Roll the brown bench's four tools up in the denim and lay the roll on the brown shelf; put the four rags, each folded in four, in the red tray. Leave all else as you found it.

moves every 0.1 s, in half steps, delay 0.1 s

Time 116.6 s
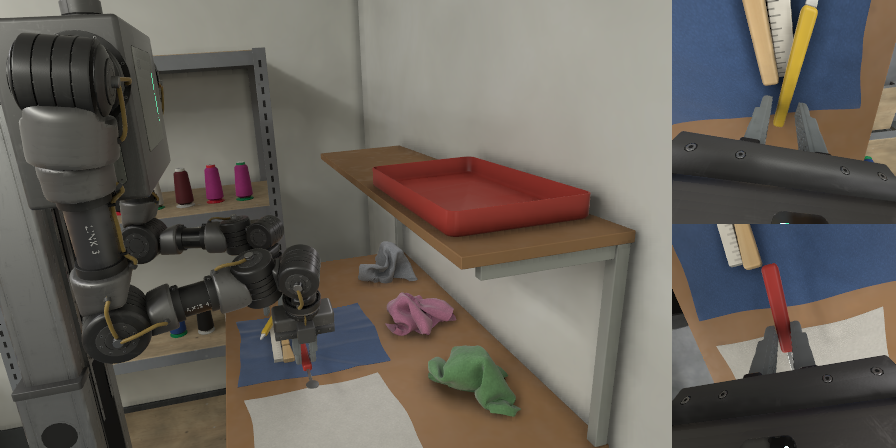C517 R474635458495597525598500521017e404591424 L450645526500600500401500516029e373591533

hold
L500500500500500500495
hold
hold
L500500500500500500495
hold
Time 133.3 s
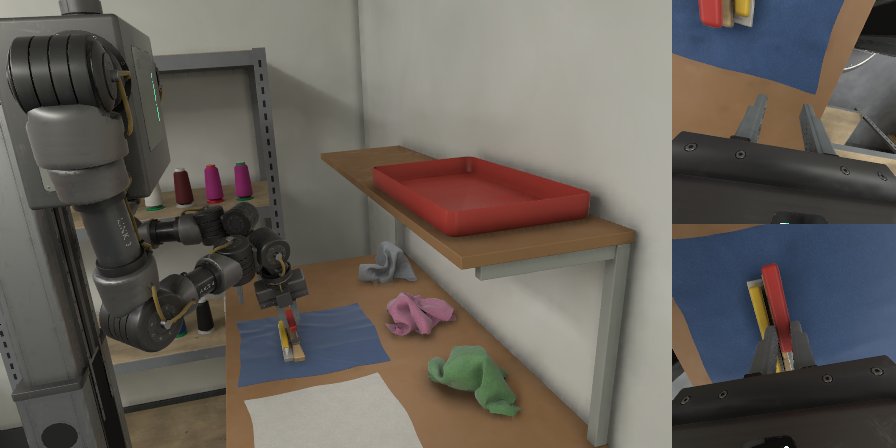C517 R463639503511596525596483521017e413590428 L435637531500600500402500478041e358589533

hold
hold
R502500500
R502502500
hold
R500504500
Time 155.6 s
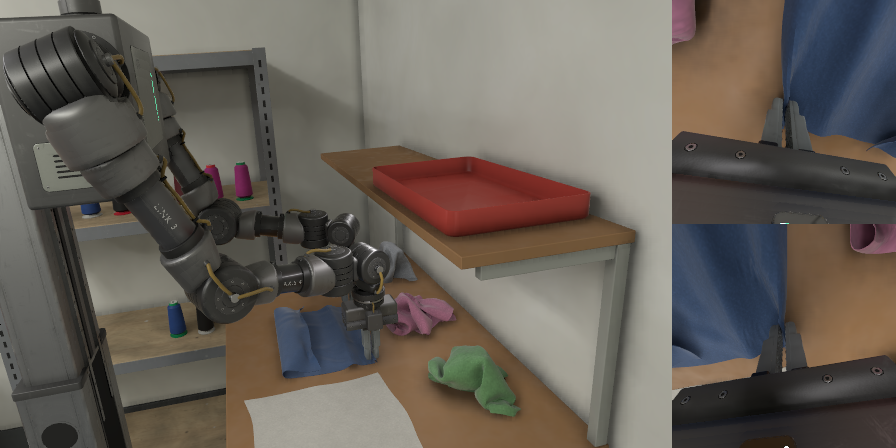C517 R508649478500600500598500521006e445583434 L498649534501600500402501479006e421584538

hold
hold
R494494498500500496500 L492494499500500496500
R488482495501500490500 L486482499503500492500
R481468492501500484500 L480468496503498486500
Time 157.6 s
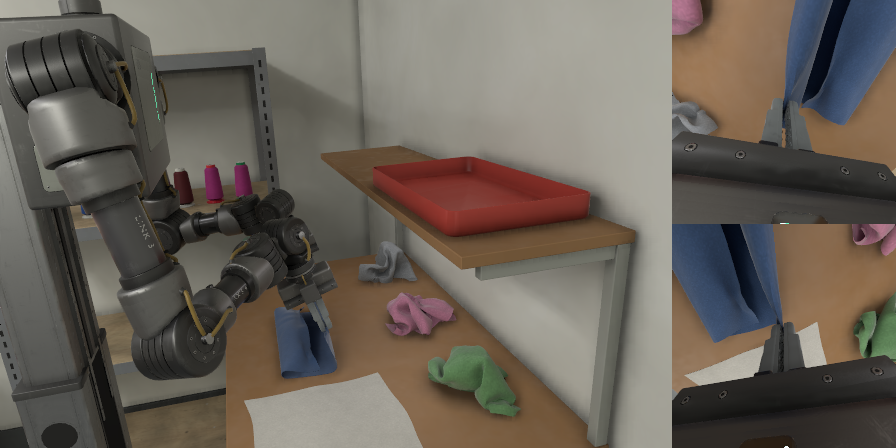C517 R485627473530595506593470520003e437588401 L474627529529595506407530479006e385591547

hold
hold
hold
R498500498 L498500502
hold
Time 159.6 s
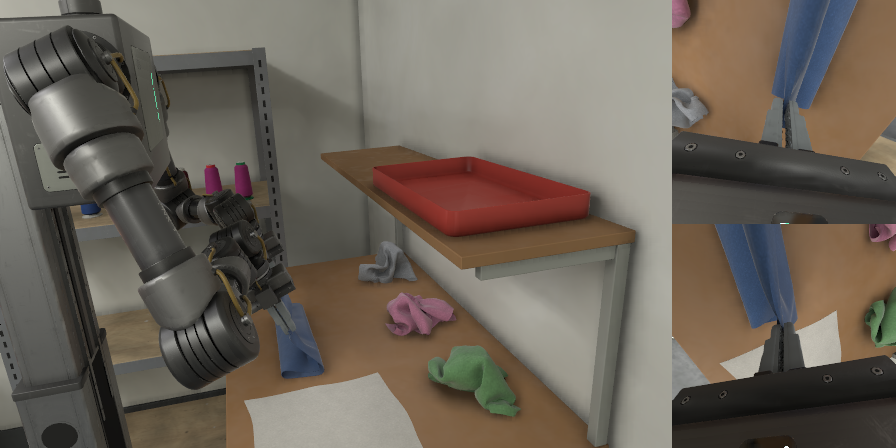C517 R466625469539592509589460520003e453580388 L454625525540591509411541481006e382583576

R462522493500500496500e539480509 L461524489500500496500
R462526493502500496500e537482515 L461528489500500498500
R463526491e533486519 L463530491500500498500
R465528491500500496500e528488524 L463532491500500498500
R466530493e522490530 L467532491500500496500
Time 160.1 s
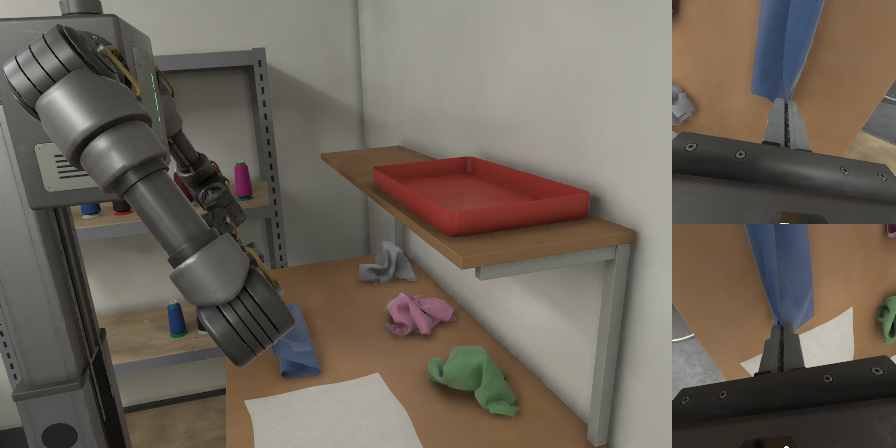C517 R456631467544589510587455519003e464574391 L444631522544589510413545481003e402574589

R470532494500500498500e518492531 L470536494
R474532494500500498500e514496527 L474536494500500498500
R482526495500500498500e506500521 L480528496
R486516497 L488518497
R494506498
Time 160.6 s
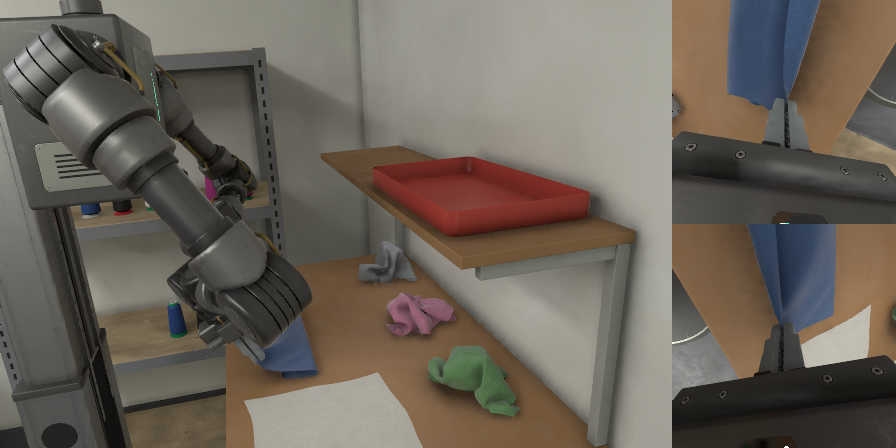C517 R450639466546588510586453519003e469572399 L438639521546588510414547481003e422569584

L498502500
hold
hold
hold
R492504499498500506500 L494504498500500506500
R486508499497500514500 L488506495497500514500
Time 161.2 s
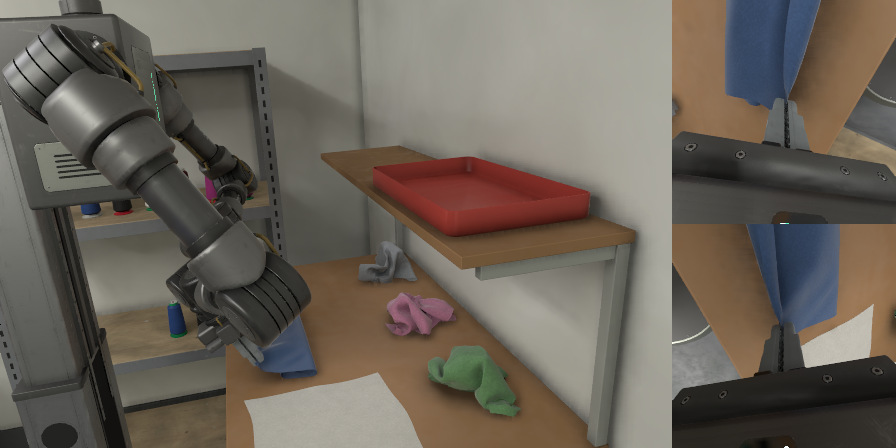C517 R450639466546588510586453519003e469572399 L437639521546588510414547481003e423569584

R480510496496500520500 L482510495494500520500
R478510498496500524500 L479510490494500522500
R478512496496500524500 L481508490494500522500e331552479
R478512494496500522500 L482508495494500522500e321550448
R478510496496500520500 L482508495494502520500e336542415
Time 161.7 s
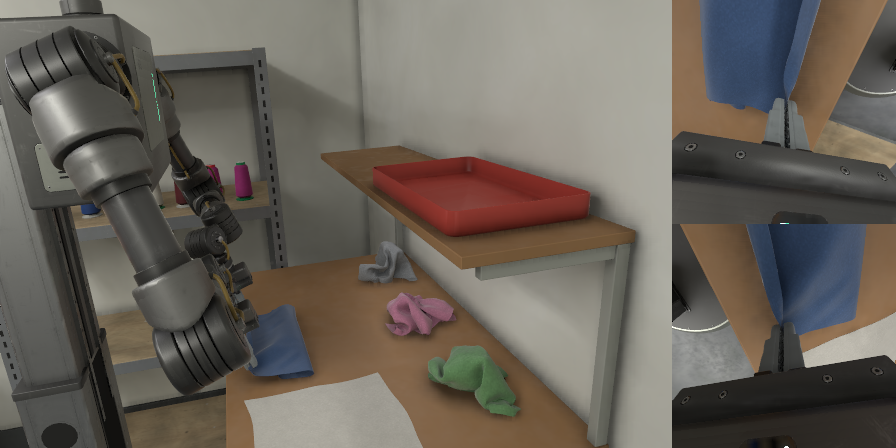C517 R445642465529595506593470520003e446582386 L433642519530595507407530480003e393579584

R478512496496500520500 L482510497496502520500e353536382
R480512496496500520500 L482510499497500518500e389524377
R484510497497500516500 L484506499499498514500e435512405
R488506497497500510500 L490504499499498510500e470504446
Le490500477
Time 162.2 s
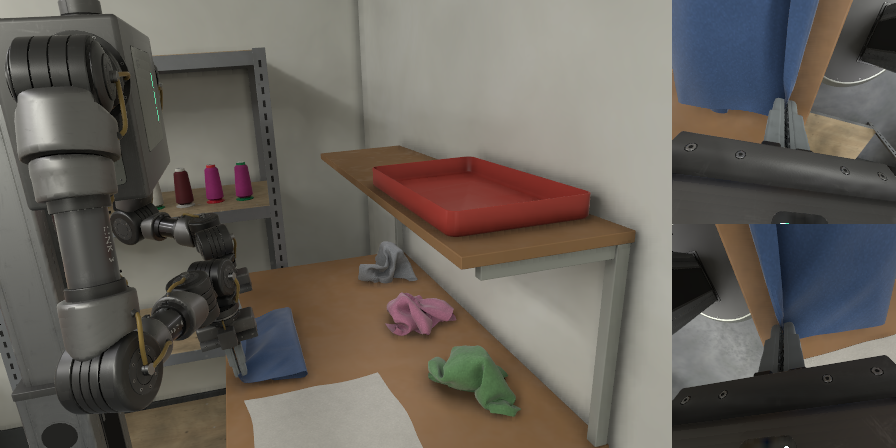C517 R440645463512599503597488521003e418589386 L428645518512599502403513479003e358587556

hold
hold
R498500500
R498500500
hold
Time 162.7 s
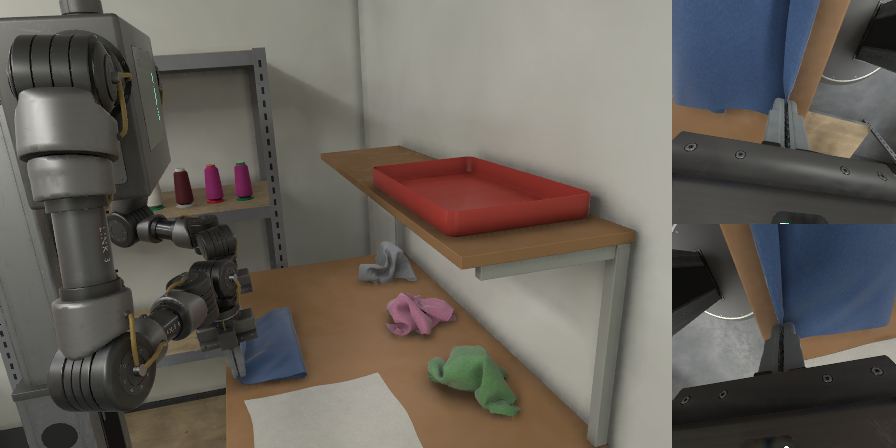C517 R439645464510599502597490521003e417589386 L428645519510599502403510479003e357587554

hold
hold
R496504500500500502511 L498502500500500502511
R492506497500500502531 L492506497500502504531
R478504496498500504500 L478504494498502506500
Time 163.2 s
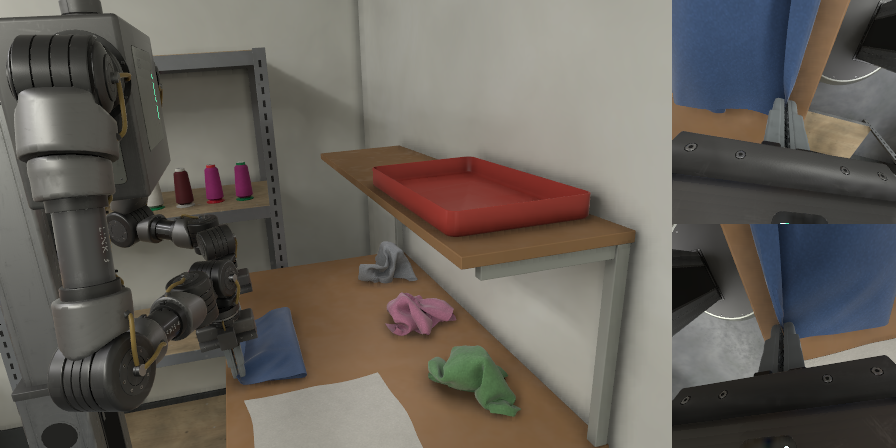C517 R439646464510600502597490521003e416589386 L428646519510599502403510479003e357587553

R468500494498500506531 L469500492498500506524
R468492494500500506500 L469492492
R477482490500500504505 L474482496500500502507
R493470487 L488470497502500498500
R507460483500500498500 L502460498503500492505
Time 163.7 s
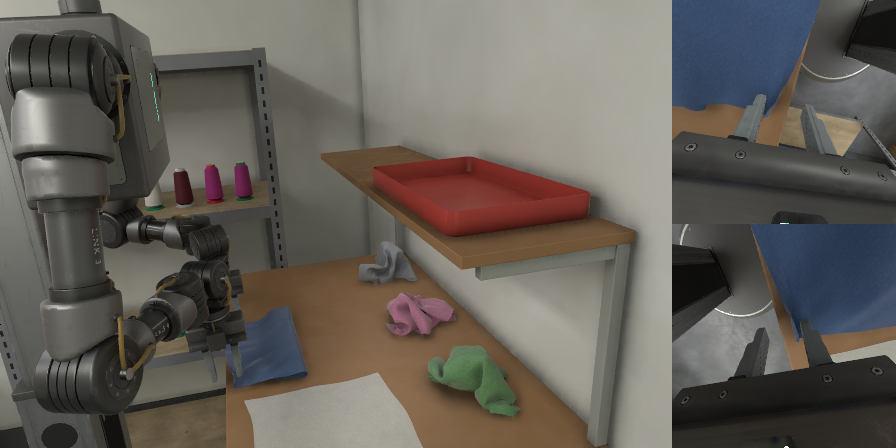C517 R433645462506600501598494521039e413589385 L421644517506600501402506479045e350585549

R518458477 L514458501503500488500
R522464476500500498500 L516462501501500488505
R522474474 L516470501503500490500
R522482472 L516476501503500492504
R522486470 L520480500503500492500
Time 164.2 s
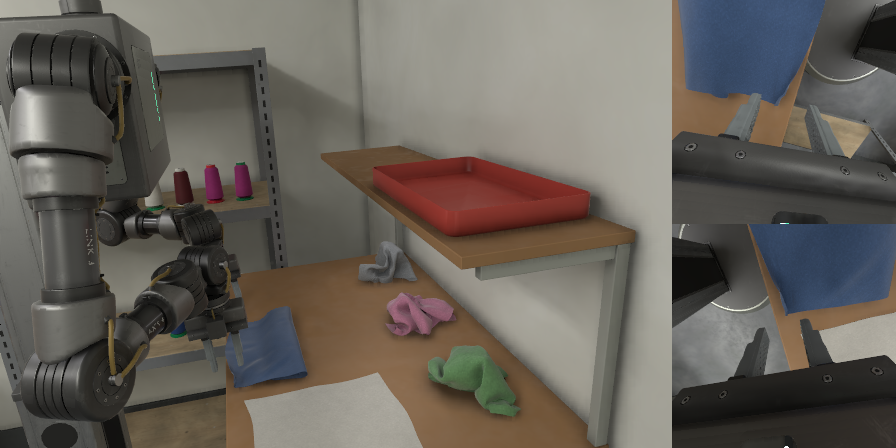C517 R436635456507600502597493521039e411587381 L423635517515599503403515479055e351585552

R526488470 L520482500500500494504
R529488468 L522484500500500494500
R529490466 L522484500500500494504
R529492462 L524486502502500494500
R533492462 L526488502502500494500
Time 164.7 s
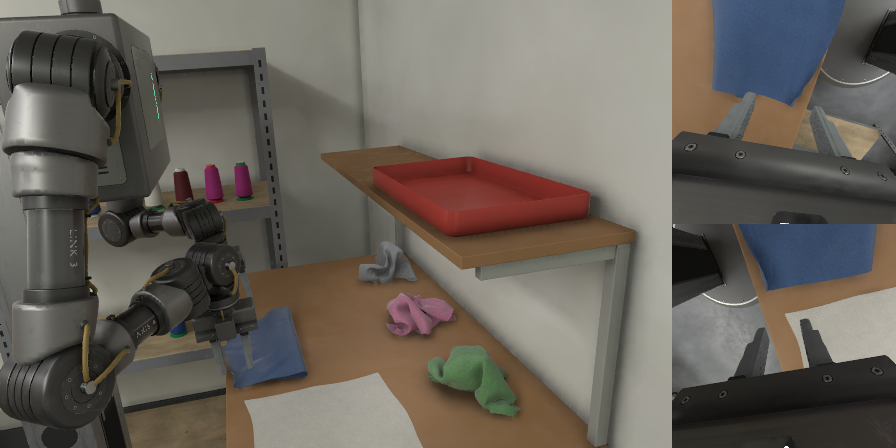C517 R443632448507600502597493521039e406586377 L429630517521598504404521480067e354586553

R535494461 L528490500500500494500
R535496461 L528494500500500496503
R529498466e492498497 L522496502500500496500
R522500476 L516498501
R511500487 L508500501
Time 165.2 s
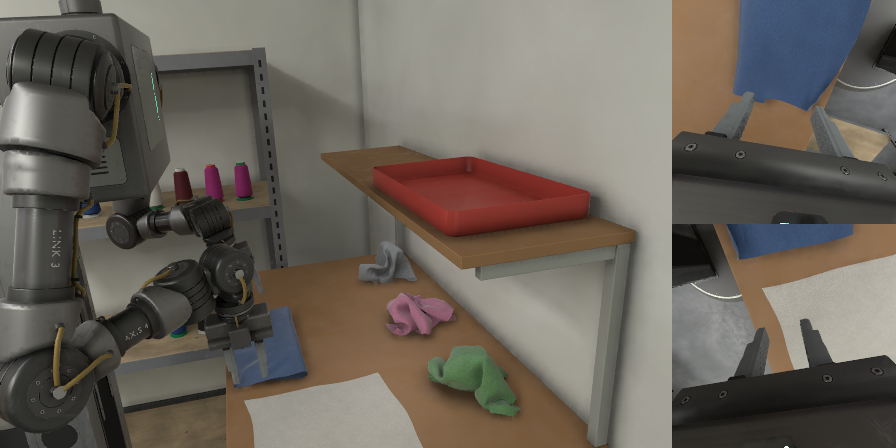C517 R451631438507600502597493521039e401585377 L435628517525597505405525480070e359587552

L504500500
hold
hold
L513500483500500504505
L531502466499500508512
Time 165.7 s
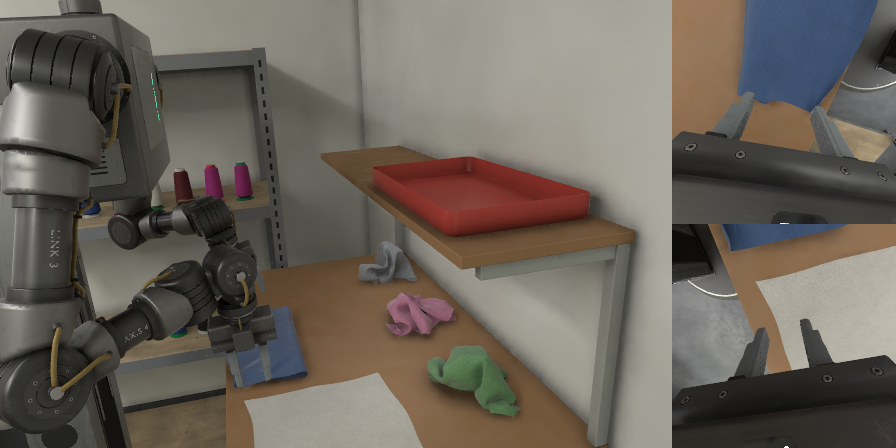C517 R453631436507600501597493521039e401585377 L437628517525597505406526480070e360588552

L548506450497498514500
L559510440497498518505
L563516439496500520500
L564522445496500522500
L555538458496500522500
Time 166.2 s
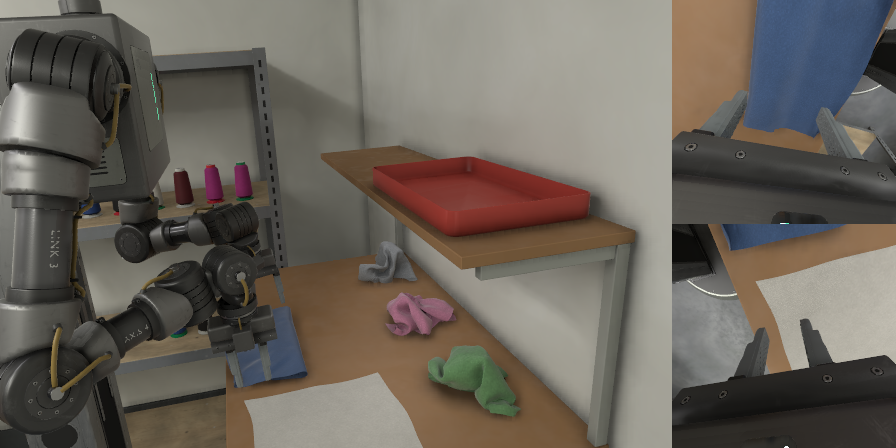C517 R453631436507600501597493521039e401585376 L449630505513599503403513479085e374591532

L545552467495500518500
L525554484497500510500
R500500500 L508546495
L498526502
hold
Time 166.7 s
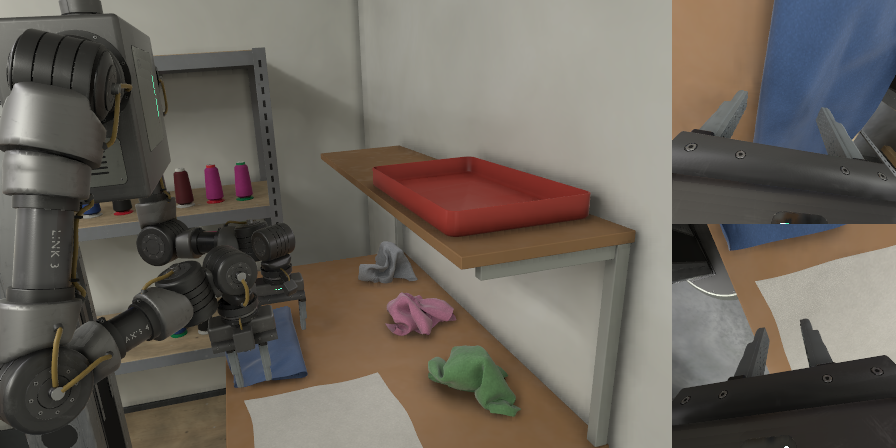C517 R453631436507600501597493521039e401585377 L458642498499600501402500479085e389591526

L500500500
hold
hold
L500502502
L500506502
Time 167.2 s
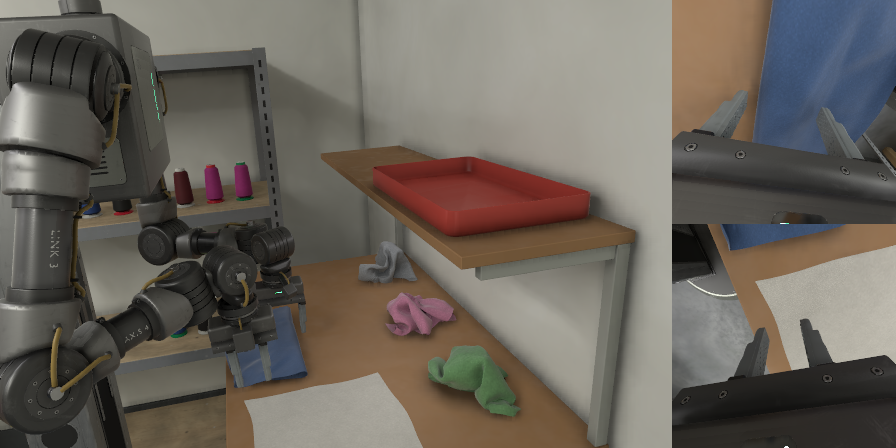C517 R453631436507600501597493521039e401585377 L458643498500600501402500478085e389591527

L500510500
L500510500
L500512500
L502512500
L502510500
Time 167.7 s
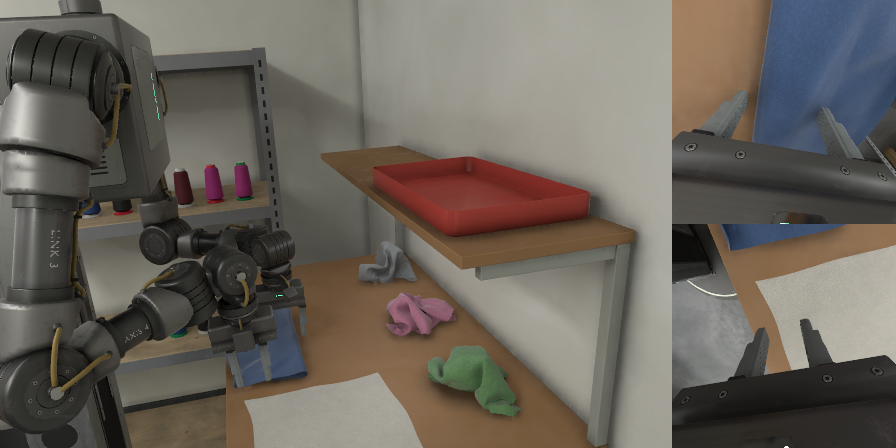C517 R453631436507600501597493521039e401585377 L458645498500600501402500478085e389591528

L500510500
L500510500
L500508500
hold
L500502500
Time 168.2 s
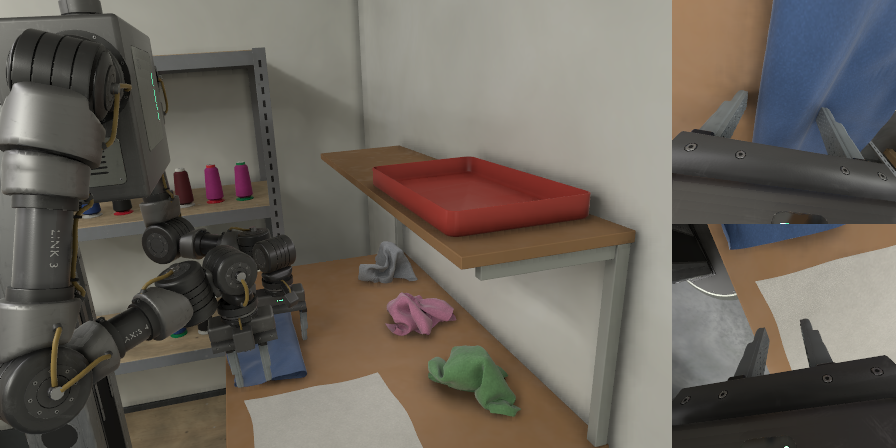C517 R453631436507600501597493521039e401585377 L459648498500600500402500478085e390591530

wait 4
L500500500500500500494
hold
hold
hold
L500500500500500500494
